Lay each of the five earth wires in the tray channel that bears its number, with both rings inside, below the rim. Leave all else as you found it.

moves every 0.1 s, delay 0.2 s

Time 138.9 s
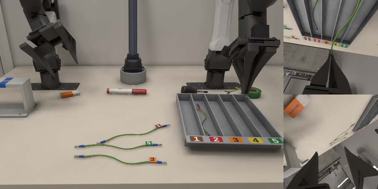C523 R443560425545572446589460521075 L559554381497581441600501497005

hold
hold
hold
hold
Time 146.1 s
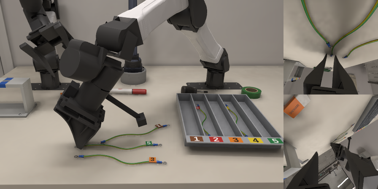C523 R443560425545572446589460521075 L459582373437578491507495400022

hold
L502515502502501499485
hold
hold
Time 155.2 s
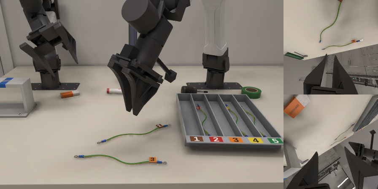C523 R443560425545572446589460521075 L482565376449575459560498420022

L470530498499514500500
L482521497
L487509495
hold
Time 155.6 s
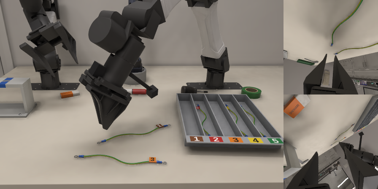C523 R443560425545572446589460521075 L472574377445577468548498413022

hold
hold
hold
L493505495499500502500
L494510495499498502500
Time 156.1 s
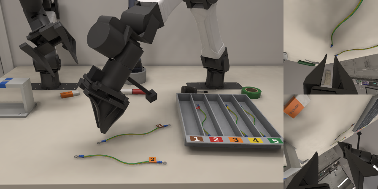C523 R443560425545572446589460521075 L471575377444576468547497412022

L496520497500497501500
L500530501501496500500
L504537505503496498500
L506539508504496497500
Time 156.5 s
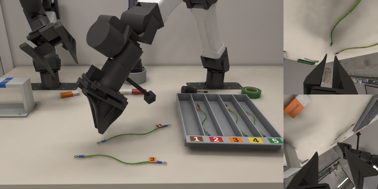C523 R443560425545572446589460521075 L470574376442574466547497412022

L505533506504497497500
L503524504503498498500
hold
hold
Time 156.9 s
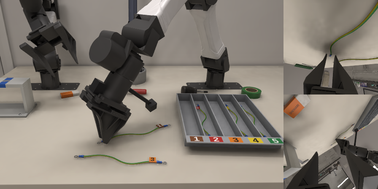C523 R443560425545572446589460521075 L472582377445577467550499413022

L500515502501499499485
hold
hold
hold
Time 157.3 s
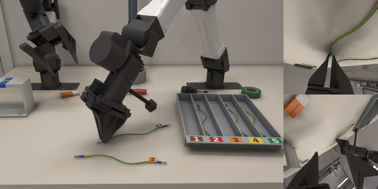C523 R443560425545572446589460521075 L472582377445576467550498413004

L502512504
L503507504
L503498504502500497500
L504485505
L507468505501499496500
L509449504
L512431503499496498500
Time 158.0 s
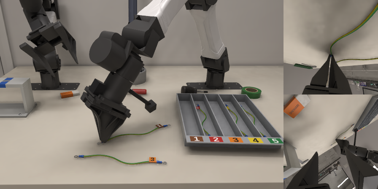C523 R443560425545572446589460521075 L472582377445577467550498413005

L518419503499491499500
L527421504499485500500
L538434506502477499500
L550454509505469499500
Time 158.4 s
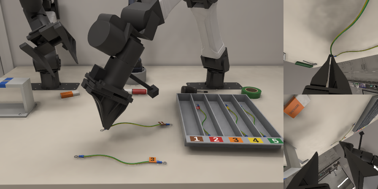C523 R443560425545572446589460521075 L474567378448578466552498415005

L561473507506462499500
L569487507506457499500
L577499510506454500500
L581506512505453500500
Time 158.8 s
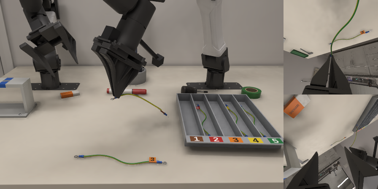C523 R443560425545572446589460521075 L483553379454578457568499426005

L585507513504453500500
L583504512502455500500
L576501510501460501500
L564500509500466501500
